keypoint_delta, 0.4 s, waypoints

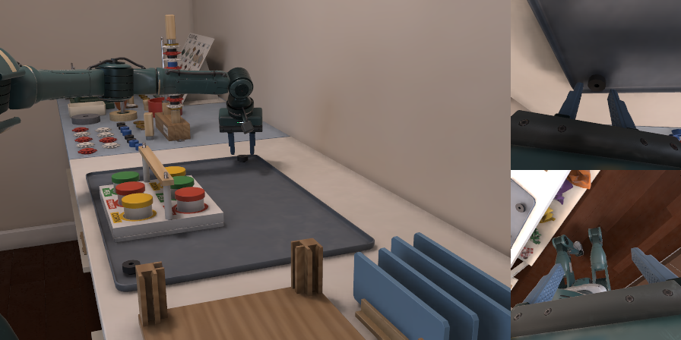R -419 152 698, 0 100 0, -27 0 -96, 110. L -44 408 1568, 0 91 41, -100 0 1, 41. Base. Camera 448, -1 29 96, 100 2 0

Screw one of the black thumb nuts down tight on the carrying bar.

R499500500502500500502500500 L501520503499501496499501497 B501500500
